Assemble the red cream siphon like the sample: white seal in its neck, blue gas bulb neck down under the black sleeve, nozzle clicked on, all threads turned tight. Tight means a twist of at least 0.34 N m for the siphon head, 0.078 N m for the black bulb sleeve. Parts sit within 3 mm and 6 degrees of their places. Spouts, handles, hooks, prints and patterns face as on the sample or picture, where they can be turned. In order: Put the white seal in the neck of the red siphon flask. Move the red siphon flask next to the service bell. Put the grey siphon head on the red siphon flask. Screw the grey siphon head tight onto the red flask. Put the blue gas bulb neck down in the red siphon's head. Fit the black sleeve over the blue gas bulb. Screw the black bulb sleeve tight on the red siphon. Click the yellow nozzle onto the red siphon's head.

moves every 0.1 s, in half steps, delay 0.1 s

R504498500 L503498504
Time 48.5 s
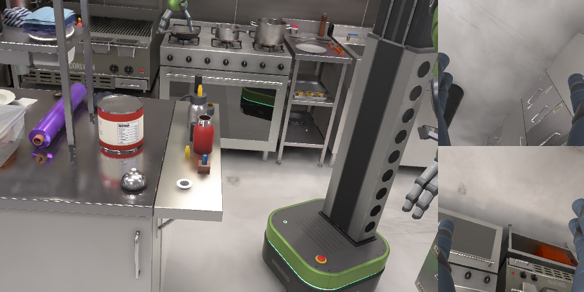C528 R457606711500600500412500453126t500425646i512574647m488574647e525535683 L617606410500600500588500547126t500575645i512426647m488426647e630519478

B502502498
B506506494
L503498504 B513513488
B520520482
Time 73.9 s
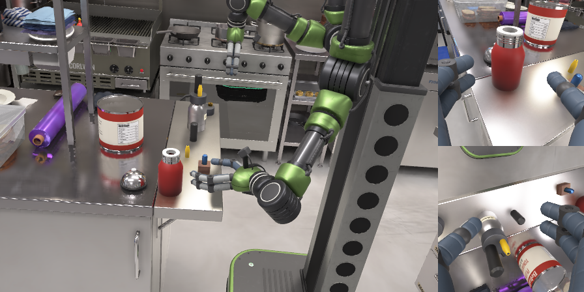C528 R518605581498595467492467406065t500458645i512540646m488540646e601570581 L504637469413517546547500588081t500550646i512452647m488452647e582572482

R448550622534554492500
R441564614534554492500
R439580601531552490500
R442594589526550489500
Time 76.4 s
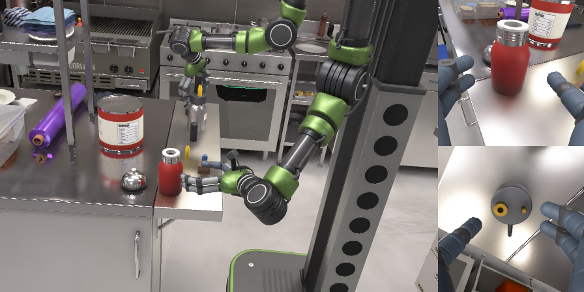C528 R486645612500600500428501431065t500458645i512540646m488540646e557571585 L498641471413518546547500588081t500550646i512452647m488452647e580573478

hold
hold
L500500500
R500502500 L499500502
R500512500 L491506504
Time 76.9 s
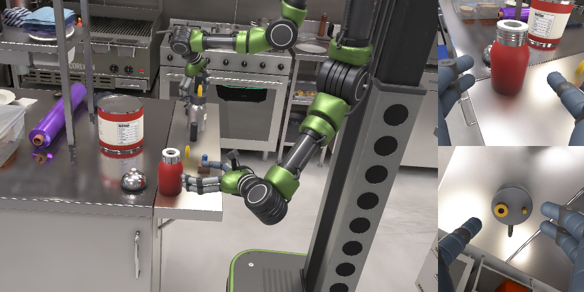C528 R487645612500600500428500431065t500458645i512540646m488540646e557571585 L498641471413518546547500588081t500550646i512452647m488452647e580573478

R500524500 L481514510
R502540501 L465528517
R500548500499500502500 L455538523
R500546500 L449534526
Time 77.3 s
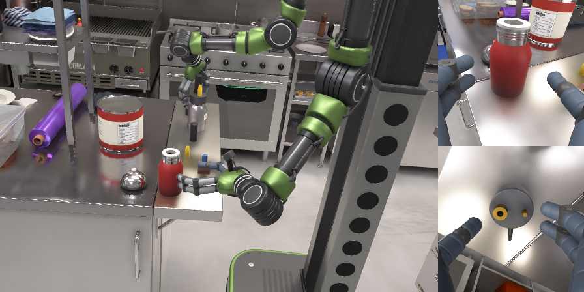C528 R487648612500600500428500431065t500458645i512540646m488540646e556571585 L495643473413518546547500588081t500550646i512452647m488452647e579573475

R500538500 L448524528
R502530501 L454514525
R503522499t500505500i500496500m500496500 L463508521
R503514499i500495500m500495500 L472504517
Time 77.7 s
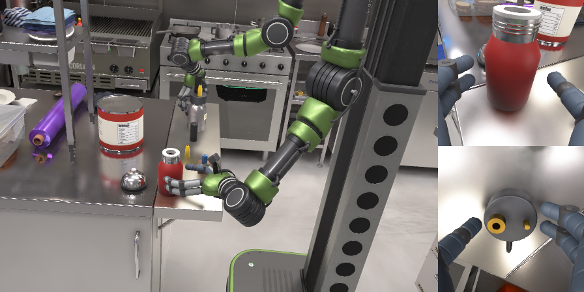C528 R486656612500600500428500431065t500458645i512540646m488540646e554570585 L486648477413518546547500588081t500550646i512452647m488452647e573573469

R503508499t500505500i500495500m500495500 L480502512t500497500i500503500m500503500
Rt500501500i500499500m500499500 L486502508t500489500i500511500m500511500
Rt500504500i500497500m500497500 Li500511500m500511500
Rt500509499i500493499m500493499 Lt500489500i500511500m500511500
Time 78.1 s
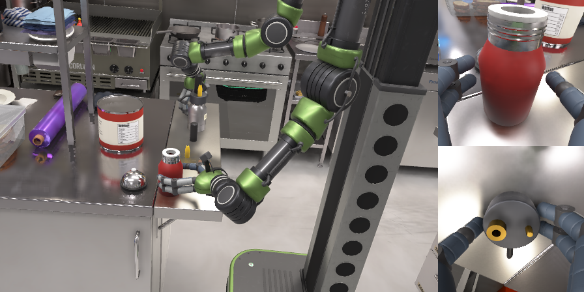C528 R486658612500600500428500431056t500463645i512536646m488536646e553570585 L482649480413518546547500588074t500546646i512455647m488455647e570573468

Rt500514498i500489499m500490499 Lt500498499i500502499m500501499
Lt500496499i500504499m500503499
Rt500514497i500488498m500489498 Lt500490498i500507499m500507499
Rt500513497i500489498 Lt500488498i500508499m500509499
Rm500490498 Lt500486498i500512499m500512499
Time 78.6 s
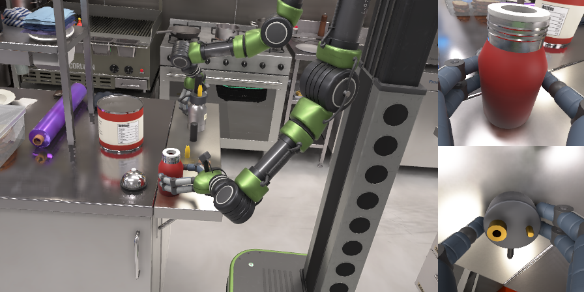C528 R486658612500600500428500431052t500466645i512535647m488534646e553570585 L481649480413518546547500588060t500539645i512462646m488462646e569573468

Rt500511498
Ri500490498 L501498498
hold
Rm500491499 L500498496
hold
L501498498
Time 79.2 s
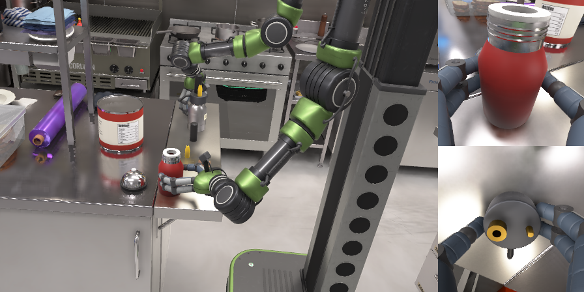C528 R486658612500600500428500431051t500466645i512535646m488534646e553570585 L481649480413518546547500588058t500538645i512462647m488463647e569573468

hold
hold
R502478501500496500500
R499454497500490500500
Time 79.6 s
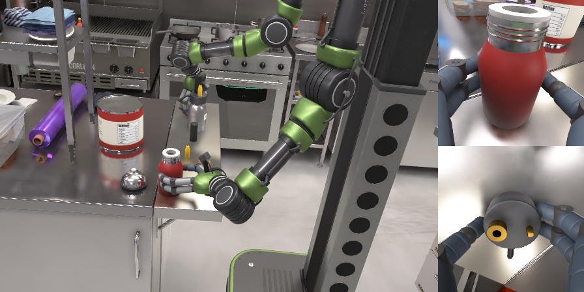C528 R486658612500600500428500431051t500466645i512535646m488534647e553570585 L481649480413518546547500588058t500538645i512462647m488463647e569573467

R490420490500476500500
R480394475500462500500
R466382458500446500500
R456382439500438500500
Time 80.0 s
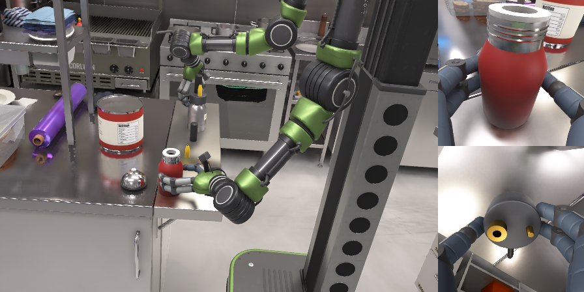C528 R484645610500600500439500421051t500466645i512535646m488534647e557571584 L481649480413518546547500588058t500538645i512462647m488463647e569573467

R450392422500430500500
R446402408499428502500
R448416396497424501500
R453428387497422501500
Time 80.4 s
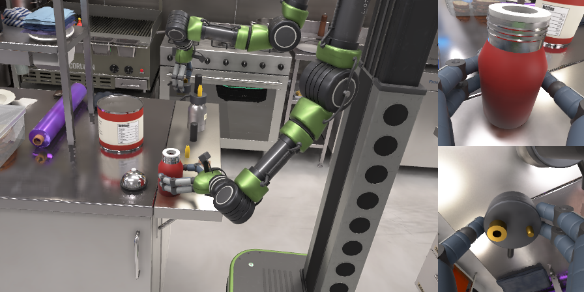C528 R475627597500600500474500403051t500466645i512535646m488534647e558571581 L481649480413518546547500588058t500538645i512462647m488463647e569573467

R461440376498418499500
R468450368497416501500
R478462362497414501500
R486472360497414501500
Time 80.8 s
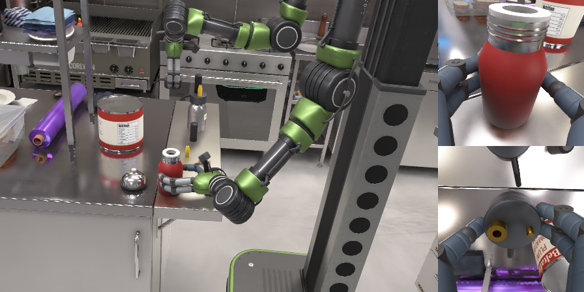C528 R468618577501600499521499402051t500466645i512535646m488534647e556571577 L481649480413518546547500588058t500538645i512462647m488463647e569573467

R496482358499414502500
R504488356499414502500
R512496355499412502500
R518504357497412501500
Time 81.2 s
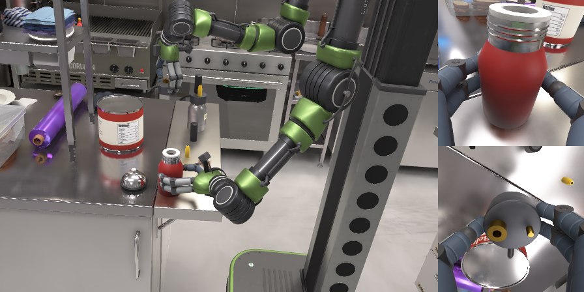C528 R467615553501600499565499424051t500466645i512535646m488534647e557571573 L481649480413518546547500588058t500538645i512462647m488463647e569573467

R524510358499414502500
R530512359499416502500
R535514359499418502500
R534516361497420501500
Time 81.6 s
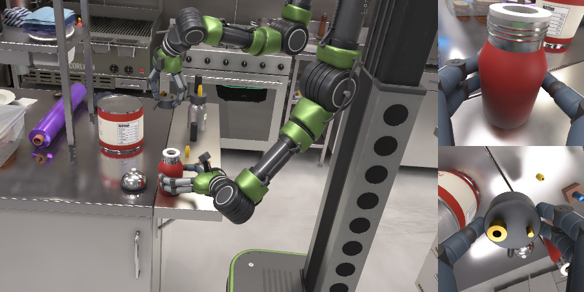C528 R471617529501600500594499465051t500466645i512535646m488534647e559571569 L481649479413518546547500588058t500538645i512462647m488463647e569573467

R535518362497422501500
R535520362497424501500
R533520363497428501500
R529518365497434501500
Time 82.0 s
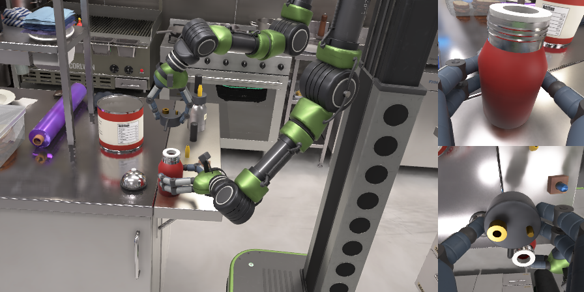C528 R476620506500600501600500509051t500466645i512535646m488534647e559570565 L481649479413518546547500588058t500538645i512462647m488463647e569573467

R522516377497444501500
R515516394497454501500
R509514422498468499500
R504510447498478499500
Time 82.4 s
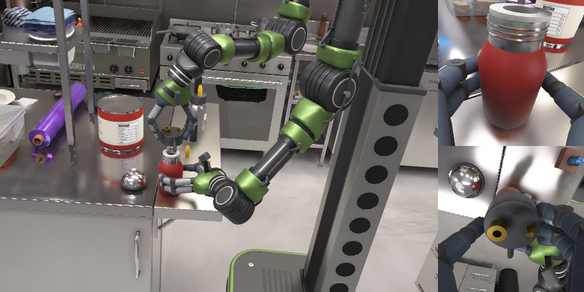C528 R479623485500600500592500540051t500466645i512535646m488534647e555567557 L481649479413518546547500588058t500538645i512462647m488463647e569573467

R501504473
hold
hold
hold
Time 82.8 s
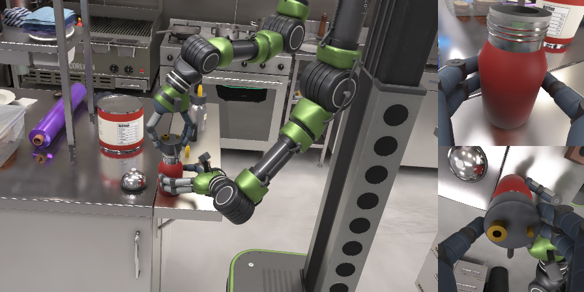C528 R479624480500600500588500547051t500466645i512535646m488534647e553565553 L481649479413518546547500588058t500538645i512462647m488463647e569573468

hold
hold
R503498504
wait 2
R503502502
R503506502498500499500
R506512501
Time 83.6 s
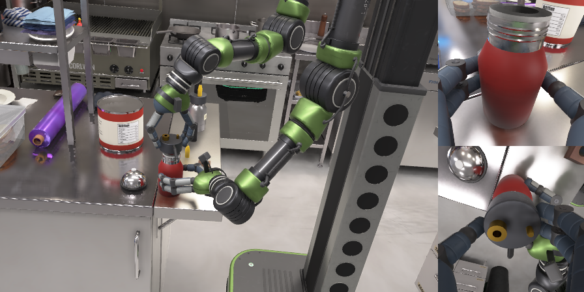C528 R479625480500600500589500547051t500466645i512535646m488534647e553566553 L481649479413518546547500588058t500538645i512462647m488463647e569573467

R506512501499500497500
R504514500
R502512501498498499500
R502514501
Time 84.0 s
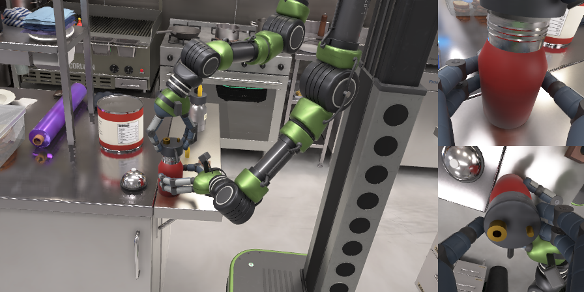C528 R480627480502600499588499547051t500466645i512535646m488534647e553565553 L481649479413518546547500588058t500538645i512462647m488463647e569573467

R503512504
R503508502
Rt500510498i500491499
hold
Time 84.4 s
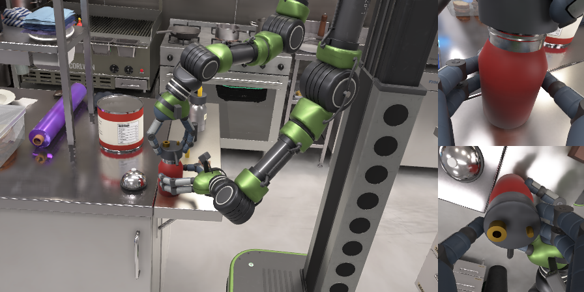C528 R480629480502600499588499547051t500466645i512534646m488534647e553565553 L481649479413518546547500588058t500538645i512463647m488463647e569573467

hold
R503500504500520500500m500492498
R503500504500542500500
R503500504500574500500
R503500504500598500500
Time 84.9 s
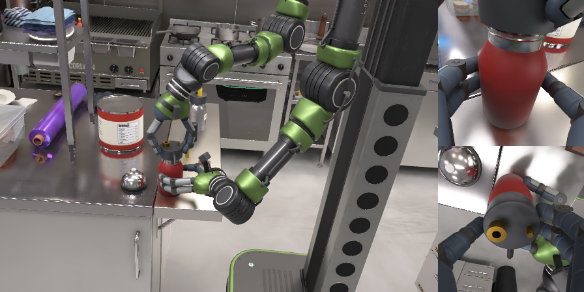C528 R480629480502600499594499535051t500465645i512534646m488534646e553565552 L481649479413518546547500588058t500538645i512463647m488463647e569573467

R500500504500614500500
R500500504500620500500
R500500504502622501500t500512499i500491499m500491499
R503500504502622501500
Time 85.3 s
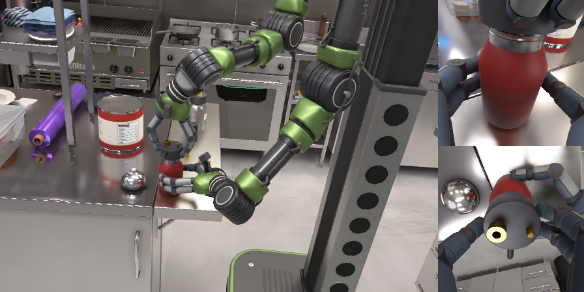C528 R480629480501600497596498473051t500465645i512534646m488534646e550562546 L481649479413518546547500588058t500538645i512463647m488463647e569573467

R503500504502622501500
R503500504500622500500
R504502505500622500500t500509498i500492499m500492498
R504502505501620498500t500507499i500494499m500494499
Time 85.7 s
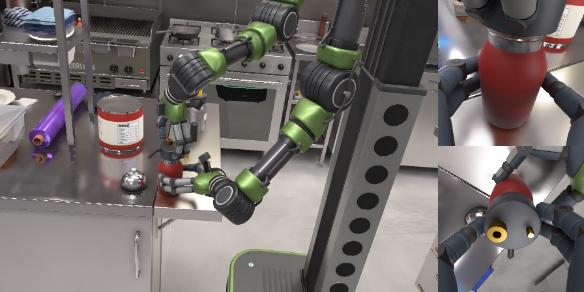C528 R480629480499600498557499418051t500466645i512534646m488534647e543554535 L481649479413518546547500588058t500538645i512463647m488463647e569573467

R504502505501604498500t500502500i500498500m500498500
R504500505501582498500t500499500i500501500m500501500
R504500505500550500500t500498500i500502500m500502500
Rt500497500i500503500m500503500
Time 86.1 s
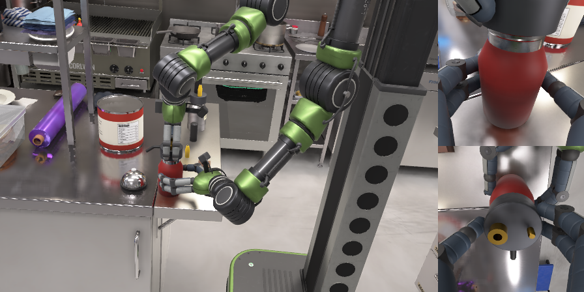C528 R480630480499600499503499400054t500464645i512536647m488536647e533541526 L481649479413518546547500588058t500538645i512463647m488463647e569573467

R503496504t500496500i500504500m500503500
Rt500493500i500506500m500506500
Rm500505500
Ri500503500m500503500
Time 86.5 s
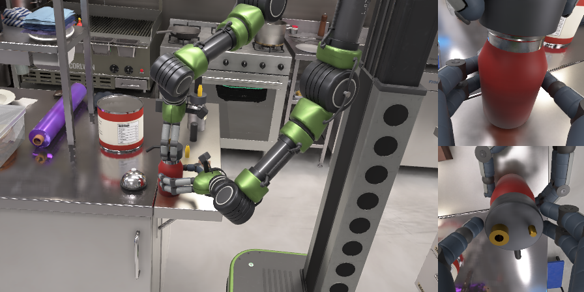C528 R480630481498600499497499400064t500459645i512541647m488541647e532539525 L481649479413518546547500588058t500538645i512463647m488463647e569573468

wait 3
R503496502
hold
hold
R503498502
hold
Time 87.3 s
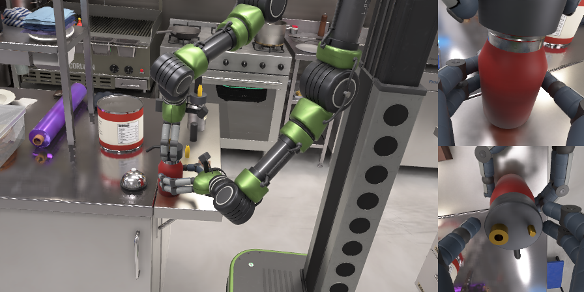C528 R480630481498600499497499400068t500457645i512542647m488542647e532539525 L481649479413518546547500588058t500538645i512463647m488463647e569573468

hold
R502488501501498498500 L502502501t500479496i500517496m500517496
R502476501502494497500 L502506501t500473494i500522495m500522495
R500464500502482497500 Lt500473493i500523495m500523495
R500462500501468498500 L503504502500500500500t500472493
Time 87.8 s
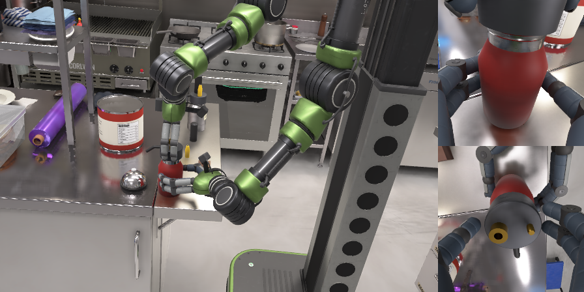C528 R480628480499600499498499400068t500457645i512542647m488542647e532539525 L481649479413518546547500588057t500538645i512463646m488463646e569573467

R500472500501448498500
R499484502500430500500
R501494503500410500500
R502498501499392502500 Lt500474494i500522495m500522495
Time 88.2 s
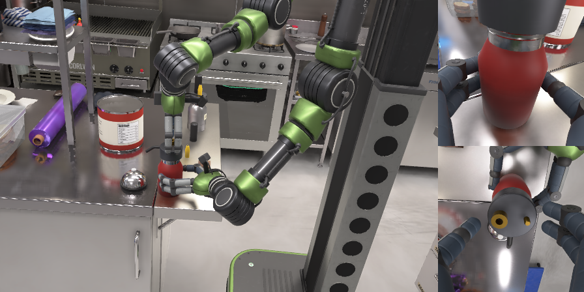C528 R480624480501600500523500403068t500457645i512542647m488542647e536545528 L481649479413517546547500588057t500538645i512463646m488463646e568573467

R502498501499380502500
R502498501499376502500 L504504505
R501498503500374500500
R501498503501374503500
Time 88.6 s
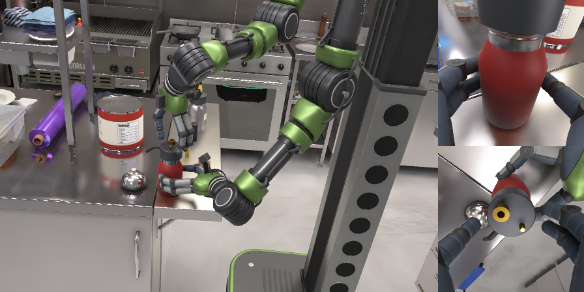C528 R480624480501600499577499436068t500457645i512542647m488542647e545556537 L481649479413517546547500588057t500538645i512463646m488463646e568573467

R501498503499374502500
R501498503499376502500
R501498503499388502500
R499500502499404502500
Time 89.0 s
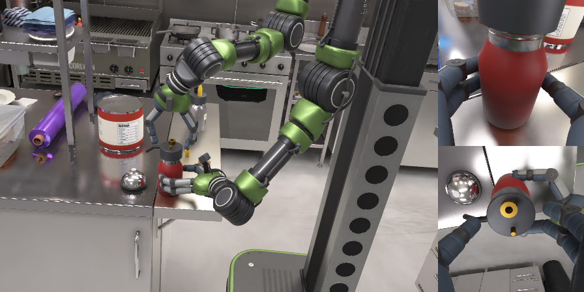C528 R480624480501600500600499503068t500457645i512542647m488542647e551563547 L481649479413517546547500588057t500538645i512463646m488463646e568573467

R500510500501424498500
R500522500501442494500t500504500i500496500m500496500
R500530500507460488500t500507500i500494500m500494500
R500528500509476484500t500507500
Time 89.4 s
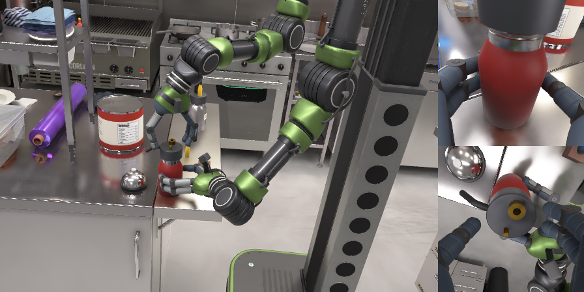C528 R480625480502600501587498549067t500457645i512542647m488542647e552565552 L481649479413517546547500588057t500538645i512463646m488463646e568573467

R500518500507488488500t500503500i500497500m500497500
Rt500505500i500495500m500495500
R503502504t500500501i500495500m500495500
Rt500502500i500499500m500499500
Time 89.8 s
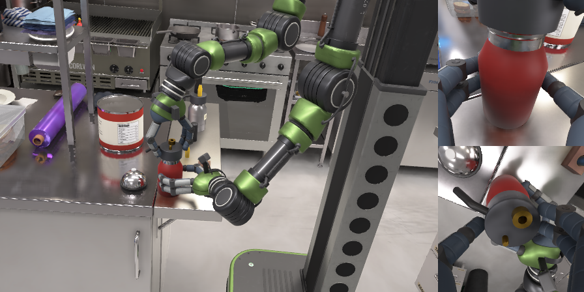C528 R480629479508599506581490558056t500463645i512536647m488536647e548563549 L481649479413517546547500588057t500538645i512463646m488463646e568573467

Rt500513498i500492499m500492499
Rt500524493i500484497m500485497
Rt500529490i500480495m500480495
R501498503500504500500t500525492i500482496m500482496
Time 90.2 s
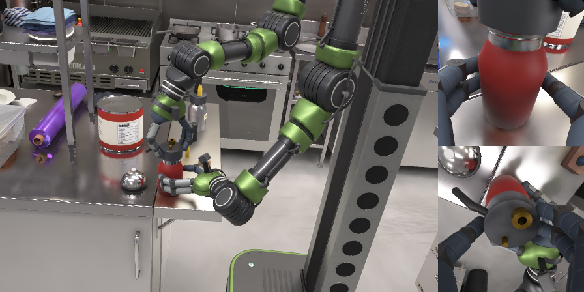C528 R480629479509599506581490558052t500465645i512534647m488534647e548563549 L481649479413517546547500588057t500538645i512463646m488463646e568573467

R503498504500522500500t500522494m500483496
R503498504502546501500t500521494i500483496m500484496
R503498504502582501500t500520495i500484497m500485497
R502498505502610501500i500485497
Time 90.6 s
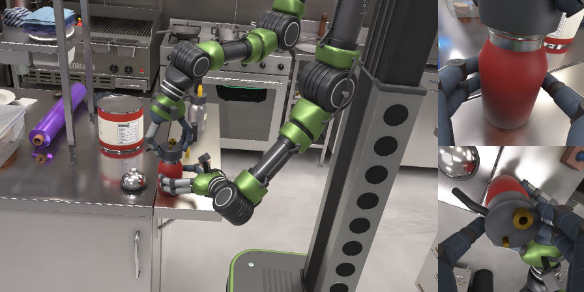C528 R480629479510599505586489550051t500466645i512534646m488534646e548562549 L481649479413517546547500588057t500538645i512463646m488463646e568573467

R502498505500630500500
R502498505500638500500
R502498505502640501500
R503498504502640501500
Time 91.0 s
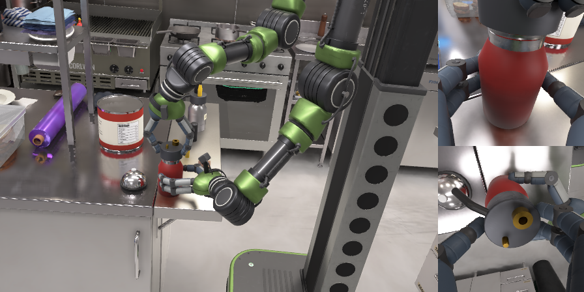C528 R480629480512599498598488487051t500466645i512534646m488534646e546560544 L481649479413517547547500588057t500538645i512463646m488463646e568573467

R504498505503640502500
R504498505502640501500
R505498503502640501500
R505498503503640499500
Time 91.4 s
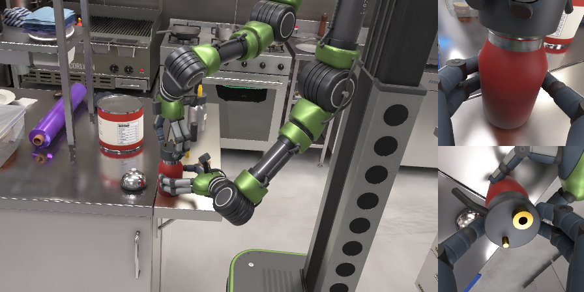C528 R480629480507599491560489421051t500466645i512534646m488534646e541553536 L481649479413517547547500588057t500538645i512463646m488463646e568573467

R506498501503638499500
R506498501503638499500
R506498501501638498500
R504498500501640498500
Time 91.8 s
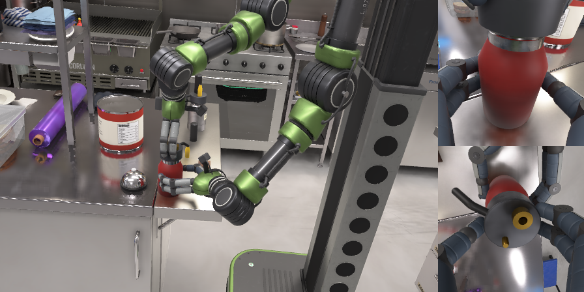C528 R480629480498599489486489402051t500466645i512534646m488534646e533545530 L481649479413517547547500588057t500538645i512463646m488463646e568573467

R504498500501640498500
R503498499501640498500
R504498497501640498500
R503498499498638499500
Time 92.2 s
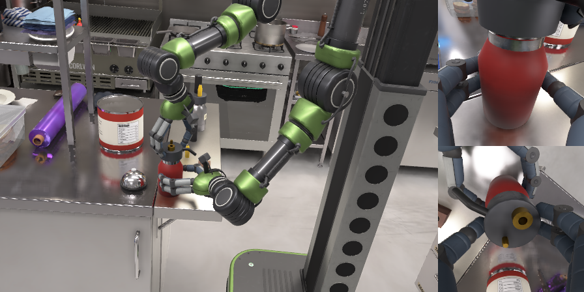C528 R480630480491599494420489441051t500466645i512534646m488534646e528541530 L481649479413517547547500588057t500538645i512463646m488463646e568573467

R501498498498638499500
R501498498498638499500
R501498498498640499500
R501498498498640499500
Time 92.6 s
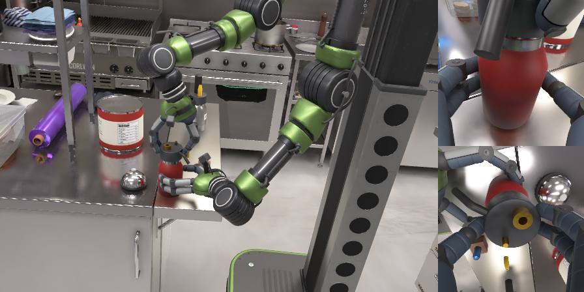C528 R480630480489599502402489516051t500466645i512534646m488534646e530548537 L481649479413517547547500588057t500538645i512463646m488463646e568573467

R500498500498640499500
R497498501498638499500
R499498502498638499500
R499498502499638502500
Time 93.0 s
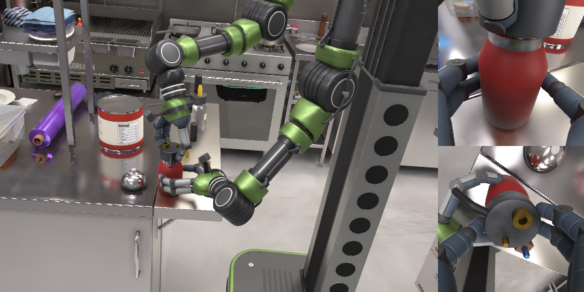C528 R480630479494599509443489581051t500466645i512534646m488534646e537556545 L481649479413517547547500588057t500538645i512463646m488463646e568573467

R499498502499638502500
R499498502499634502500t500515497i500488498m500489498
R499498502499616502500t500505499i500496499m500496499
R499498502499590502500t500499500i500501500m500501500
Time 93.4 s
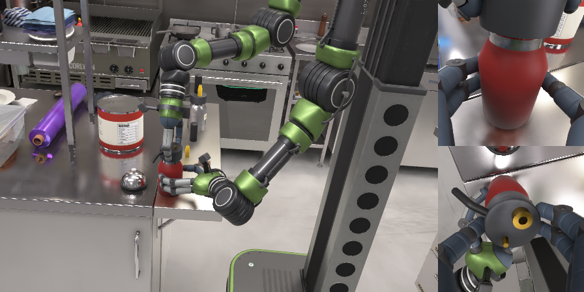C528 R480630479503599511517489598051t500466645i512534646m488534646e544561549 L481649479413517547547500588057t500538645i512463646m488463646e568573467

R499498502499556502500t500498500i500502500m500502500
Rt500498500i500503500m500503500
Rt500497500i500504500m500504500
Rt500493500i500507500m500507500
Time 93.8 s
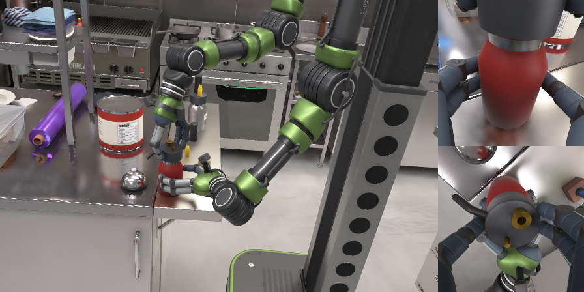C528 R480630479506599508555490583056t500463645i512536646m488536646e547563550 L481649479413517546547500588057t500538645i512463646m488463646e568573467

Rt500494500i500505500m500505500
hold
hold
hold
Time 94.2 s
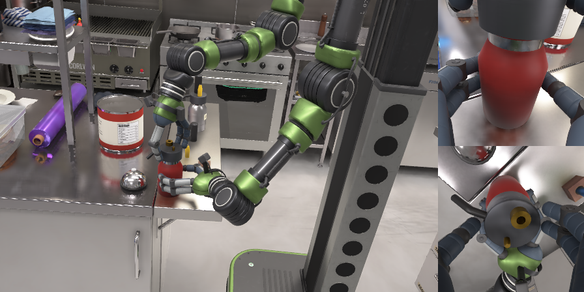C528 R480630479506599509555490583068t500457645i512542646m488542646e547563550 L481649479413517546547500588057t500538645i512463646m488463646e568573467

R503500504
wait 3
R503488504494500503500
R503478504489496508500
R503466504489482508500
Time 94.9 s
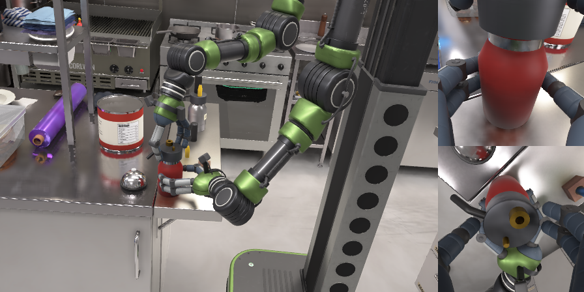C528 R480629480505600507555491583068t500456645i512542646m488542646e547563550 L481649479413517546547500588057t500538645i512463646m488463646e568573467

R502464501493466505500
R502472501497444501500
R502484501500424500500
R502494501501400498500
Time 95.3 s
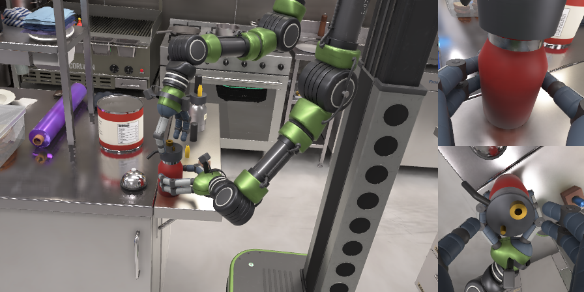C528 R480624480501600504537496593068t500456645i512542646m488542646e549564553 L481649479413517546547500588057t500538645i512463646m488463646e568573467

R503498502500380500500
R503498499498368499500
R502498501498362499500
R502498501498360499500
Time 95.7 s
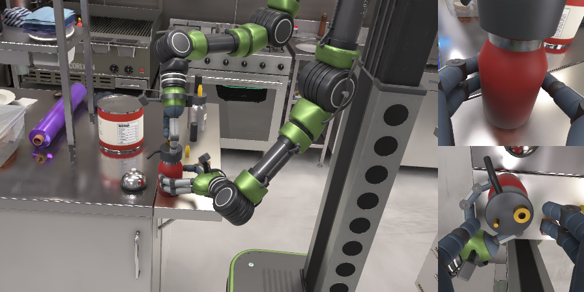C528 R480624480499600505471495596068t500456645i512542646m488542646e543561551 L481649479413517546547500588057t500538645i512463646m488463646e568573467

R502498501498360499500
R503498502499360497500
R503496502499360497500
R503496502499360497500
